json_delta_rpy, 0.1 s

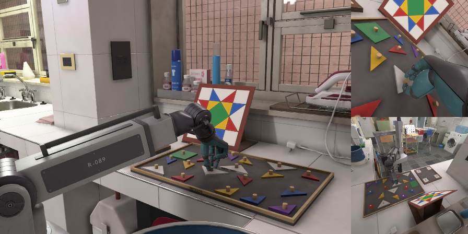R 598 -303 902, 0 0 -100, 98 -17 0, 17, tips 15 32 122, 23 63 123, 6 65 123, -8 32 78, -18 32 71. Base. Camera -388 -659 1307, 87 44 -21, 44 -90 -3

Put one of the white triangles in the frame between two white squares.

{"arm": {"grip": 0.10, "thumb": {"thumb_x": 0.1, "thumb_y": 1.7, "thumb_z": 0.0}, "index": {"index_x": 0.0, "index_y": -0.9, "index_z": -0.3}, "middle": {"middle_x": 0.0, "middle_y": -1.5, "middle_z": 0.0}}}
